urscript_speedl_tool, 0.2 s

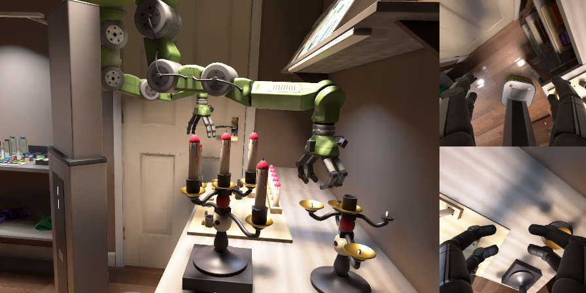R 295 248 840, 1 100 0, 46 -1 -89, 48, tips 19 -32 132, 18 32 131, -18 32 131, -18 -32 131. L -89 206 1572, 0 100 0, 77 0 -64, 126, tips 18 74 147, 18 -74 147, -18 -74 147, -18 74 147. Base. Camera 1217, 1 17 99, 100 -4 0

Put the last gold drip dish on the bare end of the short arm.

speedl(in_tool([0.054, -0.253, 0.020, 0.00, -0.01, -0.10]), a=5) # right
rq_move(157) # right
set_thumb([0.000, 0.000, 0.000]) # right
set_index([0.000, 0.000, 0.000]) # right
set_middle([0.000, 0.000, 0.000]) # right
set_ring([0.000, 0.000, 0.000]) # right
speedl(in_tool([0.000, 0.000, 0.000, 0.00, 0.00, 0.00]), a=5) # left
rq_move(0) # left
set_thumb([0.000, 0.000, 0.000]) # left
set_index([0.000, 0.000, 0.000]) # left
set_middle([0.000, 0.000, 0.000]) # left
set_ring([0.000, 0.000, 0.000]) # left
set_base([0.000, 0.000, 0.00])
